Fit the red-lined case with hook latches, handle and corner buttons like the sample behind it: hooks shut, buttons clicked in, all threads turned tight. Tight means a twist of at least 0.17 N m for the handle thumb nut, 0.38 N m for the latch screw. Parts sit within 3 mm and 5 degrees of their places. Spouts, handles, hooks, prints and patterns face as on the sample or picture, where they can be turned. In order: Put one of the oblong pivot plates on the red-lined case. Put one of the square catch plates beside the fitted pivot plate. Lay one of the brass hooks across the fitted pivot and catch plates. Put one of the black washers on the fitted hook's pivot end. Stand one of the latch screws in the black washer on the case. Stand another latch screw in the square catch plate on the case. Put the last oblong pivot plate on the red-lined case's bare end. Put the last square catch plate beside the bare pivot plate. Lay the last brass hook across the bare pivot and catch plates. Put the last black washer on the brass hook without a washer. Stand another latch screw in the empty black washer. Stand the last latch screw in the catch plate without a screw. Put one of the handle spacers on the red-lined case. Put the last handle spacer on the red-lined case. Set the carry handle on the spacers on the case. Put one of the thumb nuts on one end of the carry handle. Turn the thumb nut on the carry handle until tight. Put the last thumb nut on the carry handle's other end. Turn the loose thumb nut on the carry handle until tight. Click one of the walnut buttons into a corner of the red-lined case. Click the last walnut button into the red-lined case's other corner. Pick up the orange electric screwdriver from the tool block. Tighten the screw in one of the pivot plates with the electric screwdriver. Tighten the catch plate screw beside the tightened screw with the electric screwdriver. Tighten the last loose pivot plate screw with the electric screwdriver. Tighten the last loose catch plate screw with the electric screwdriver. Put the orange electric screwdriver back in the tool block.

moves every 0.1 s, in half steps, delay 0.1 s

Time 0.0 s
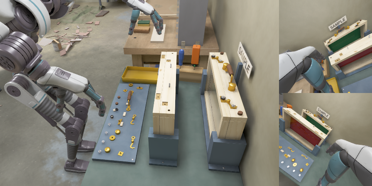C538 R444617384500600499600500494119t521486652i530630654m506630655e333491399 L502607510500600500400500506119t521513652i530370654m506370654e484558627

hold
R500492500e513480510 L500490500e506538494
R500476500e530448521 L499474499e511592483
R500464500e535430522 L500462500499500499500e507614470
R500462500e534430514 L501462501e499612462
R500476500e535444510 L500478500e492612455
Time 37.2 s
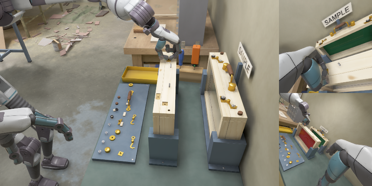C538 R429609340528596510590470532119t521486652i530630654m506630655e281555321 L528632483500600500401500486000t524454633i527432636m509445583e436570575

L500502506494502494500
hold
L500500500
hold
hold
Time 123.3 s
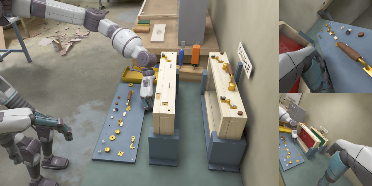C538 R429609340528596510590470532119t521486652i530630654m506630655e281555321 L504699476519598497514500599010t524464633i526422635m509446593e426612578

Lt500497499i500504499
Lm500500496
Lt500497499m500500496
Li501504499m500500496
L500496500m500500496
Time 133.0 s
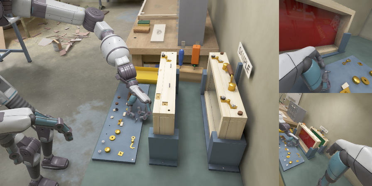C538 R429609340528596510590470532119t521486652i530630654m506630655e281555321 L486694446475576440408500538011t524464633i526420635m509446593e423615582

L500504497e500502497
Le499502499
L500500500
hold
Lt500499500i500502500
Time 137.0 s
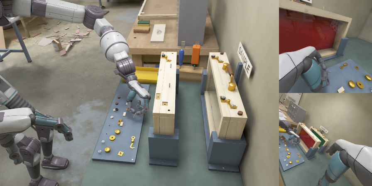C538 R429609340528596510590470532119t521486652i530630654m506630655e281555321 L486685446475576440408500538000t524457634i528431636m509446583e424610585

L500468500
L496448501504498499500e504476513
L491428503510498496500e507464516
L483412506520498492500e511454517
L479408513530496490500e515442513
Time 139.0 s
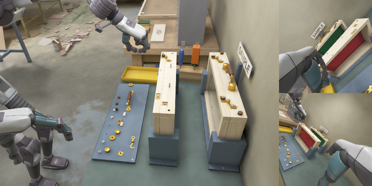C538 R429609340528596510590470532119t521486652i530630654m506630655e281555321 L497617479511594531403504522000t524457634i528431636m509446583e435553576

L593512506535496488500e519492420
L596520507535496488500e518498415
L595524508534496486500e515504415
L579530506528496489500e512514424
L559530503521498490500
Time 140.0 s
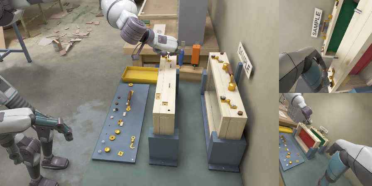C538 R429609340528596510590470532119t521486652i530630654m506630655e281555321 L529626483519573565402509518000t524457634i528431636m509446583e440557550

hold
hold
hold
L501502501496502504500
L503502503493502510500
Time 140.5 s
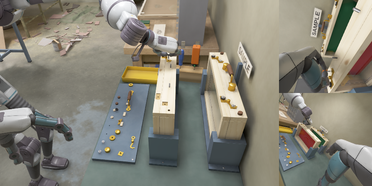C538 R429609340528595510590470532119t521486652i530630654m506630655e281555321 L529626483518575564402507519000t524457634i528431636m509446583e440557551

L504502504490502513500
L504504504490500513500
hold
hold
hold
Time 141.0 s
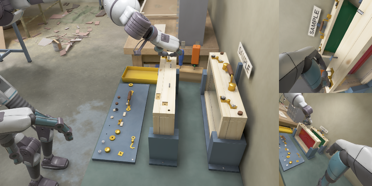C538 R429609340528596510590470532119t521486652i530630654m506630655e281555321 L529627484513579560402502519000t524457634i528431636m509446583e440558553

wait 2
L500500500
hold
L500502500
hold
L500504500
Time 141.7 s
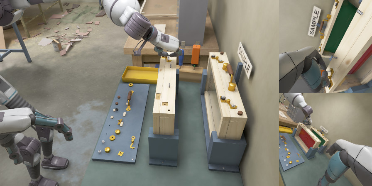C538 R429609340528596510590470532119t521486652i530630654m506630655e281555321 L529627484513579560402502519000t524457634i528431636m509446583e440558553

hold
L500504500
hold
L500504500
L500504500
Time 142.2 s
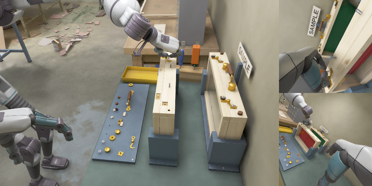C538 R429609340528596510590470532119t521486652i530630654m506630655e281555321 L529628484513579560402502519000t524457634i528431636m509446583e440558553

L500506500
L500508500
L500510500e500498497
L500508500
L500506500
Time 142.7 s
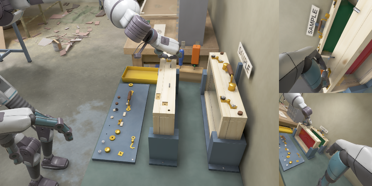C538 R430609340528596510590470532119t521486652i530630654m506630655e281555321 L529630484513579560402502519000t524457634i528431636m509446583e440559553

L499510499
L500510500
L500500500t501497499
hold
hold
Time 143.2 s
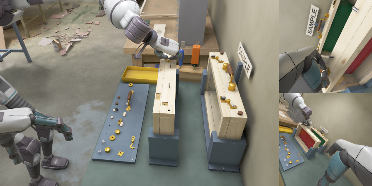C538 R429609340528596510590470532119t521486652i530630654m506630655e281555321 L529631484513579560402502519000t524457634i527432636m509446583e440559553

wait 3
Li500503499
Lt500499500i500501500
Lt500501500i500499500
hold
L500500500t500502500i500499500
Li500498500
Lt500503500i500497500
Li499495500m500500503
Lt500501500i499495500m500500506
Lt500499500m500500507
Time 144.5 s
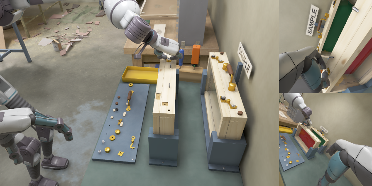C538 R429609340528596510590470532119t521486652i530630654m506630655e281555321 L529631484513579560402502519004t524461634i527426636m509446586e440559553

Lm500500506
Lm500500504
Lt500499500
hold
Lm500500501
hold
L500492500
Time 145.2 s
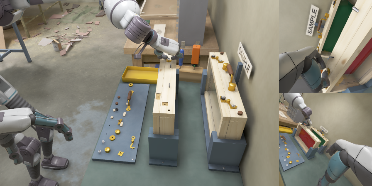C538 R429609340528596510590470532119t521486652i530630654m506630655e281555321 L529631484513579560402502519003t524459634i527424636m509446593e440559553

L500482500
L500470500
L497462500
L480454500496498499500
L458452500492494497500e494468528
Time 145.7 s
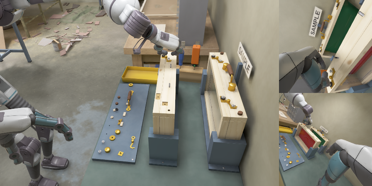C538 R430609340528596510590470532119t521486652i530630654m506630655e281555321 L526621483513580558402503518003t524459634i527424636m509446593e440556555

L431460501486490494500e493474541
L408474498480488491500e491484551
L398488499479488490500e491494551
L395492499480486491500e491502548
L394496498479486493500e493506538
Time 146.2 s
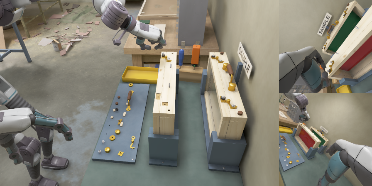C538 R429609340528595510590470532119t521486652i530630654m506630655e281555321 L501616482516588544401514506003t524459634i527424636m509446593e437552568

L394498498479486493500e493508535
L395496496479486490500e494512528
L395498496479486490500e496514521
L398512491477484491500e500520508
L404524479475482491500e503498489
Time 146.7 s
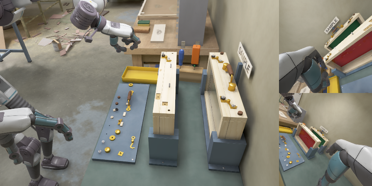C538 R429608340528595510590470532119t521486652i530630654m506630655e281555321 L476616480520594528403524491003t524459634i527424636m509446593e436555576

L420548467473482490500e507482465
L438564457475484488500e512484446
L458582452476484490500e516510437
L476584447477486491500e516540437
L486588446477486491500e515566444
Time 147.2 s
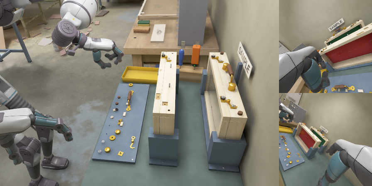C538 R429609340528596510590470532119t521486652i530630654m506630655e281555321 L462636466528596508409529469003t524459634i527424636m509446593e439556563

L489592449477488491500e510580445
L489590449479488490500e506582446
L489590449479488490500e502586448
L489590452477488488500e498586452
L489594460477488488500e493588459
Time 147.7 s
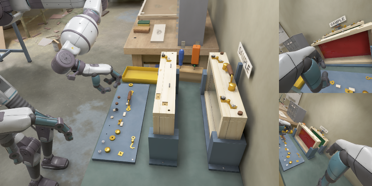C538 R429609340528596510590471532119t521486652i530630654m506630655e281555321 L460658453536593494416530454003t524459634i527424636m509446593e440579548

L492598472476488490500e485600476
L494602486476488490500
L496596496482490490500
L497586500489494494500e482564493
L500562500494496497500e487538493
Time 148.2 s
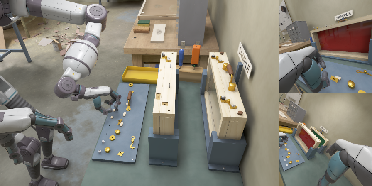C538 R430608340528596510590470532119t521486652i530630654m506630655e281555321 L459685449545588483424527441003t524459634i527424636m509446593e435602544

L500540500e493522496
L499520501
L500506500
hold
L500500500
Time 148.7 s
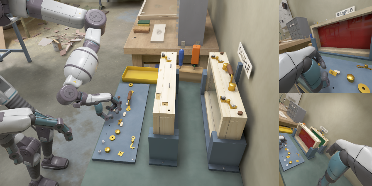C538 R429608340528596510590470532119t521486652i530630654m506630655e281555321 L459689449545588483424527441003t524459634i527424636m509446593e434605543

hold
L506502494
L514504486e494518500
L519506482e489532503
L519510482e490528498
L517512483499500499500e492520494
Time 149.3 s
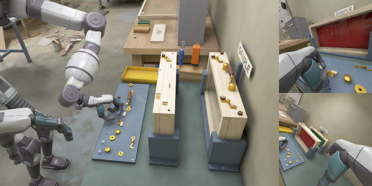C538 R429609340528596510590470532119t521486652i530630654m506630655e281555321 L463690446545588483424527441003t524459634i527424636m509446593e433610542

L513518487e489524497
L507518493e487528504
L501514499e490526507
L499510501e493516507
L501502501
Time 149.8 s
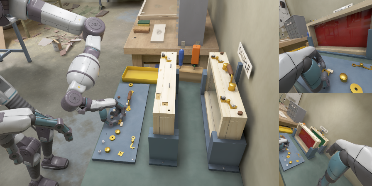C538 R429609340528596510590470532119t521486652i530630654m506630655e281555321 L464694444545588483424527441003t524459634i527424636m509446593e430616542

hold
hold
Lt500499500i500502500
Lt500495500i500505500
Li500506500
Lt500496500i501506500
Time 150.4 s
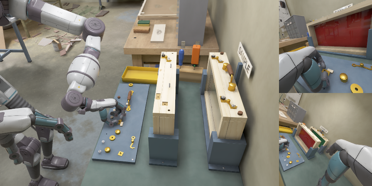C538 R429609340528596510590470532119t521486652i530630654m506630655e281555321 L464694444545588482424527441000t524456634i527427636m509446593e430616542

Lt500496500i501506500
Li501505500
Lt500500499i500501499
Lt501498498i501503497m500500498
Lt501498497m500501496
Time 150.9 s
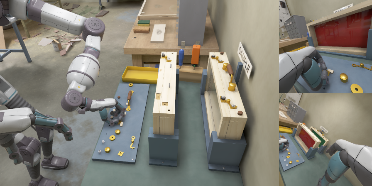C538 R429609340528596510590470532119t521486652i530630654m506630655e281555321 L464694444545587482424527441000t524454633i528432636m509446593e430616542

Lt501496498i501505497
Lt500495498m500500496
Lt500497499i500504498m500500496
Li500503499m500500496
Lm500500497
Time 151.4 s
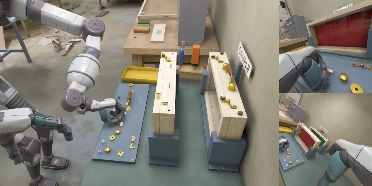C538 R429609340528596510590470532119t521486652i530630654m506630655e281555321 L464694444545588482424527441000t524454633i527432636m509447586e430616542

L500496500m500499498
L500490500
L500482500
L500472500
L501448499e513472507
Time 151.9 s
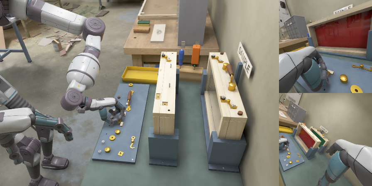C538 R429609340528596510590470532119t521486652i530630654m506630655e281555321 L464690444545588482424527441000t524454633i527432636m509446584e431615543

L501424499500500503500e518458507
L501404496503496509500i501503498e520450506
L500396492504494513500i501504498m500500499e518450499
L502390484504494513500t501496499m500499498e517448489
L500390477506494514500t501495498i501505497m500499497e516450479
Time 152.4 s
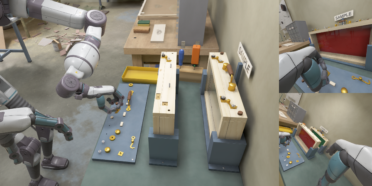C538 R429608340528595510590470532119t521486652i530630654m506630655e281555321 L464668443540590485424523439000t524454633i528433636m509446583e435602544

L497390472506494514500m500499497e514450469
L497392469506494514500t501494497i501506497m500500497e513448465
L500392469504494513500m500500498e516422459
L505394468504494513500t501495498i500505498e517390455
L522402462506494517500i500504498e512368449
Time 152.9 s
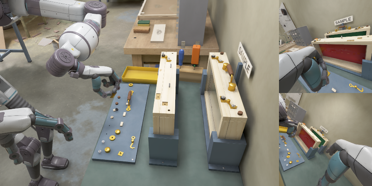C538 R429609340528596510590470532119t521486652i530630654m506630655e281555321 L464636435528596490425515435000t524454633i528433636m509445579e440583534

L543412458505492520500i501505497e503360446
L571436458507492518500t501494497e493370445
L592464460506492517500e486398440
L605486464504492516500e484444440
L609504468503494514500e486496440
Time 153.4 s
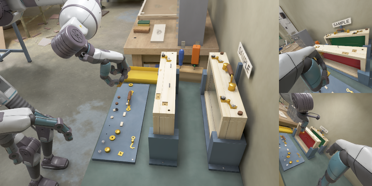C538 R429609340528596510590470532119t521486652i530630654m506630655e281555321 L482622424512599497428506430000t524454634i528433636m509445579e438555518

L611514470501496513500e486530435
L608522470503496511500
L594522473501496507500e478548421
L574530478501496504500e475552426
L547534488501498501500
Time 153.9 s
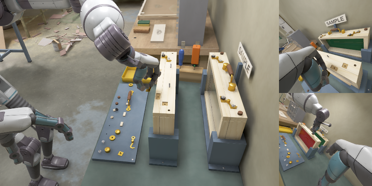C538 R430609340528596510590471532119t521486652i530630654m506630655e281555321 L508627417500600499431499427000t524454634i528433636m509445579e432564497

L524526496501500499500
L507522501
L503514503t501495497
L501508501t501496498i500503498
Lt501497499m500500502
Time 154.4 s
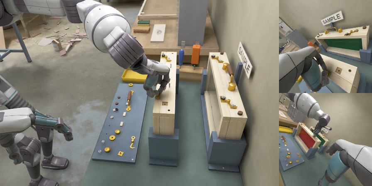C538 R429608340528596510590470532119t521486652i530630654m506630655e281555321 L511631416500600500431500427000t524454634i528433636m509445579e430568493

Lm500500503
Lm500501503
L499502501m500501503
hold
hold
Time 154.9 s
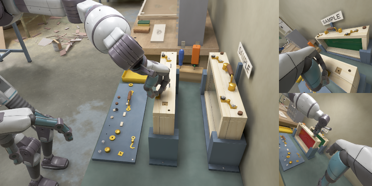C538 R429609340528596510590470532119t521486652i530630654m506630655e281555321 L511632416500600500431500427000t524454634i527433636m509446583e430568493

L500500500499494501500
L501500501497488503500
L500502503497486503500
L500502503499488501500
L500502503499492501500
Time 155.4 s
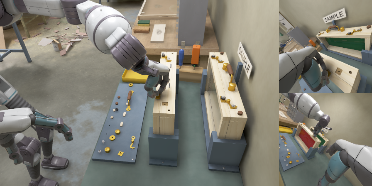C538 R429609340528596510590470532119t521486652i530630654m506630655e281555321 L511632417499600498438498422000t524454634i527433636m509446583e429569491

L500500500
hold
hold
hold
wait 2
L501500499500498500500
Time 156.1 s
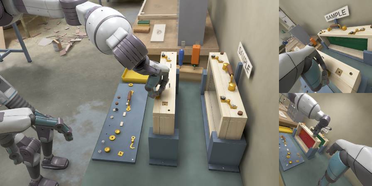C538 R429609340528596510590470532119t521486652i530630654m506630655e281555321 L511632417498600498440497420000t524454634i527433636m509446583e429569490

L501502499
hold
L501504501
hold
L501504501
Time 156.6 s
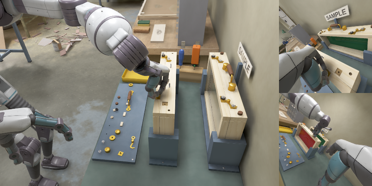C538 R429609340528596510590470532119t521486652i530630654m506630655e281555321 L511633417498600498440497420000t524454634i527433636m509446583e428570489

L500506500
L500500500t500497498i500502499
Lt500496498
Lm500499499
hold
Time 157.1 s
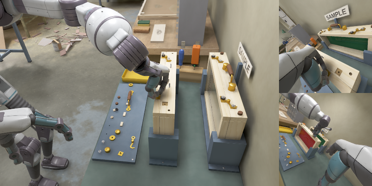C538 R429609340528596510590470532119t521486652i530630654m506630655e281555321 L511633417498600498440497420000t524454634i527433636m509445583e428570489

hold
hold
hold
Lt501497498
L500500503m500501501
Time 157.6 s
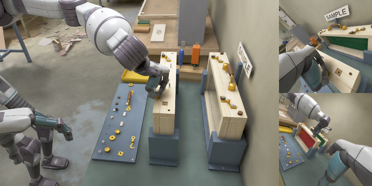C538 R429609340528596510590470532119t521486652i530630654m506630655e281555321 L511633417498600498440497420000t524454633i527433636m509445583e428570489

hold
hold
hold
hold
L501502501
